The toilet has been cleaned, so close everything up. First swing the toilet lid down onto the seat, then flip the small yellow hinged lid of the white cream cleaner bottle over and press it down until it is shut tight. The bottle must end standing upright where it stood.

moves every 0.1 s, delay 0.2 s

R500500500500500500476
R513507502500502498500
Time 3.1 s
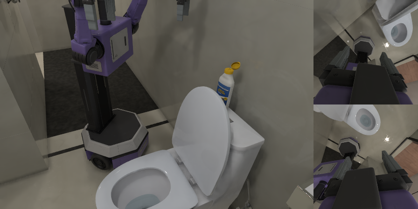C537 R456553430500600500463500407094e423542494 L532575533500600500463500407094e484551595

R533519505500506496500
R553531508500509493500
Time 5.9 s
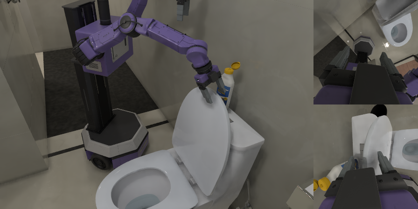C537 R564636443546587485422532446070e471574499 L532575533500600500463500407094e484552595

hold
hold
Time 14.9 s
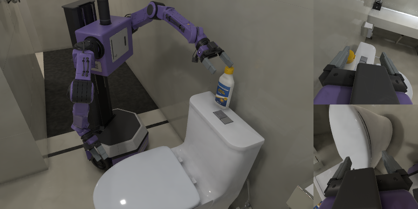C537 R427736442553571454445570545094e423623437 L572610465550542424416501445094e499577576

L468467525
L462472529
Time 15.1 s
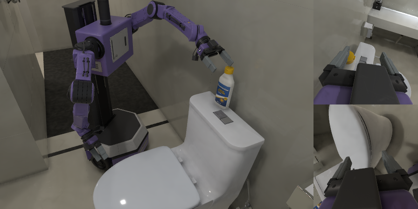C537 R427736442553571455445570545094e423623437 L572606466550542424416500445094e497573578

L470482524
L481490516
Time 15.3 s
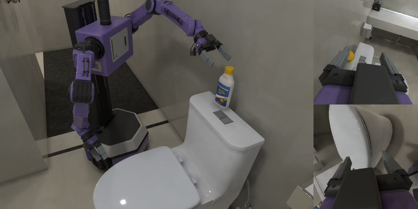C537 R427736442553571454445570545094e423623437 L567601469550542424416500445094e493565582

hold
hold
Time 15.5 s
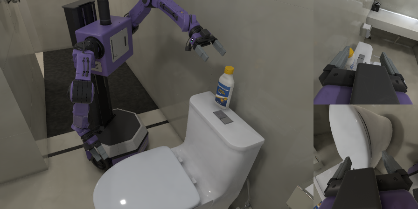C537 R427736442553571454445570545094e423623437 L562598473550542424416500445094e490560585

hold
hold
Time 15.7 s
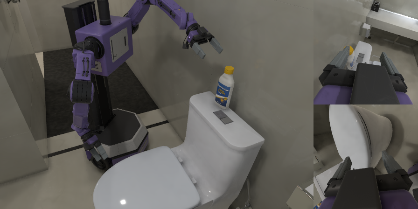C537 R427736442553571454445570545094e423623437 L561597474550542424416500445094e489559586

hold
hold
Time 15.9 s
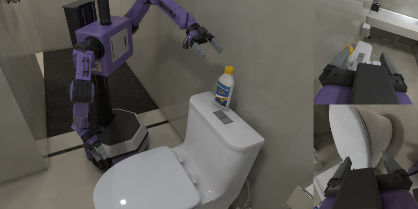C537 R427736442553571454445570545094e423623437 L561597474549542424416500445094e489559586

L500500500
hold
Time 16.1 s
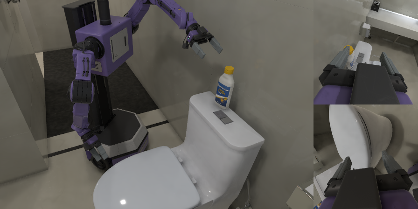C537 R427736442553571454445570545094e423623437 L561597474549542424416500445094e489559586

hold
hold
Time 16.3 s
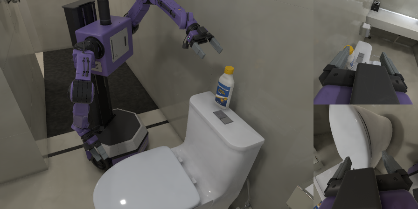C537 R427736442553571454445570545094e423623437 L561597474549542424416500445094e489559586

hold
hold
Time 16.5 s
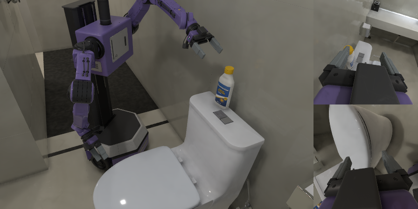C537 R427736442553571454445570545094e423623437 L561597474549542424416500445094e489559586

done
